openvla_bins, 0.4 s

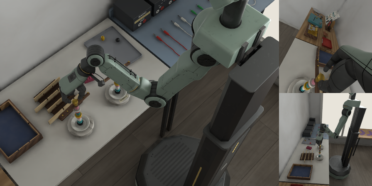R -286 25 1676, -2 52 85, -93 31 -21, 16, tips 19 32 149, 20 81 150, 8 53 89, -13 48 80. Base. Camera 1726, 2 -52 -85

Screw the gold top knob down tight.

128 125 124 128 128 128 36 128 128 128 128 128 128 128 128 128 128 128 128 128 128 128
